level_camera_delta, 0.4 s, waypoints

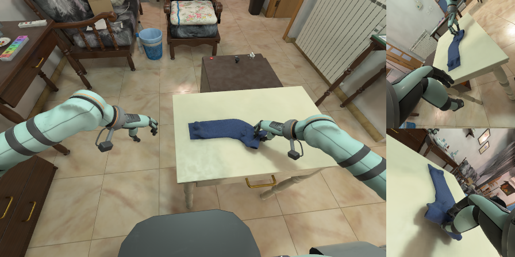R 253 522 314, -10 99 11, -69 -15 71, 7, tips 13 26 105, 18 46 106, 3 45 106. L -150 458 276, 0 100 0, -84 0 -54, 40, tips 12 -13 105, 18 -66 106, 3 -66 105. Base. Head -6 49. Camera 1355, 1 83 55, 100 -1 0

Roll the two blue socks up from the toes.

R482481524464490461493t501516496i498488496m500493497 L500500500500500500499t500500500i500500500m500500500 B500500500
